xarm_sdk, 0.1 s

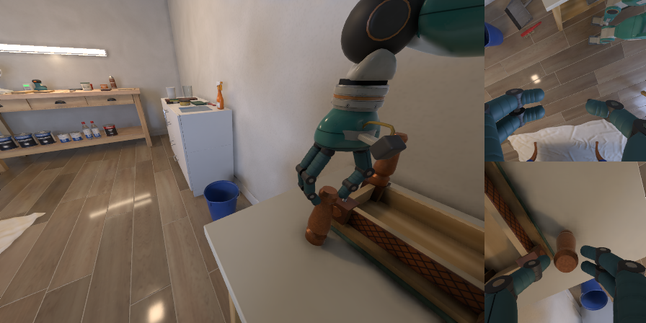R 433 -157 881, -1 -1 -100, -8 100 -1, 40, tips 0 -29 146, 12 28 147, -12 29 146. L 362 302 1105, 0 0 -100, -100 -4 0, 48, tips 0 33 130, 12 -32 131, -12 -32 130. Base. Head 0 28. Camera 199 0 1068, 88 0 -47, 0 -100 0
right.set_servo_cartesian([432.7, -156.6, 881.4, -179.6, -0.5, -175.2])
right.set_gripper_position(270)
right.move_thumb(0.0, -28.7, 145.5)
right.move_index(11.5, 28.1, 146.7)
right.move_middle(-11.5, 28.7, 146.3)
left.set_servo_cartesian([361.6, 302.0, 1104.5, -179.8, 0.1, -87.6])
left.set_gripper_position(325)
left.move_thumb(0.0, 33.1, 129.8)
left.move_index(11.5, -32.4, 131.1)
left.move_middle(-11.5, -32.1, 130.4)
base.move(0.0, 0.0, 0.0)
head.move(0.0, 28.0)

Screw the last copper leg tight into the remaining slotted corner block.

right.set_servo_cartesian([432.7, -156.7, 881.5, -179.6, -0.5, -175.2])
right.set_gripper_position(211)
right.move_thumb(0.0, -23.7, 145.5)
right.move_index(11.5, 23.1, 146.7)
right.move_middle(-11.5, 25.5, 146.3)
left.move_thumb(0.0, 33.3, 129.7)
left.move_index(11.5, -32.6, 131.1)
left.move_middle(-11.5, -32.6, 131.2)
